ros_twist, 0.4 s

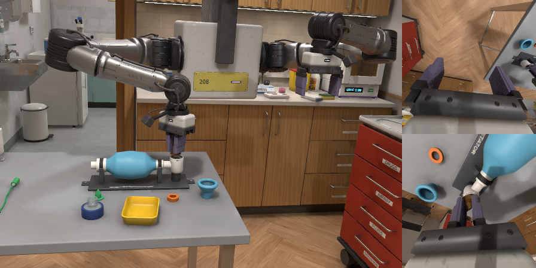R 390 -224 114, 0 0 -100, -79 -62 0, 15. L 478 155 301, 0 0 -100, 0 -100 0, 94. Base. Camera 1420 -442 474, -92 26 -29, 26 97 6

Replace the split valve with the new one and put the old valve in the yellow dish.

right_twist: {linear: {x: 0.162, y: -0.109, z: -0.020}, angular: {x: 0.00, y: 0.02, z: -0.03}}
right_gripper: {position: 0.000}
left_twist: {linear: {x: 0.000, y: 0.000, z: 0.000}, angular: {x: 0.00, y: 0.00, z: 0.00}}
left_gripper: {position: 0.094}
cmd_vel: {linear: {x: 0.000, y: 0.000}, angular: {z: 0.000}}
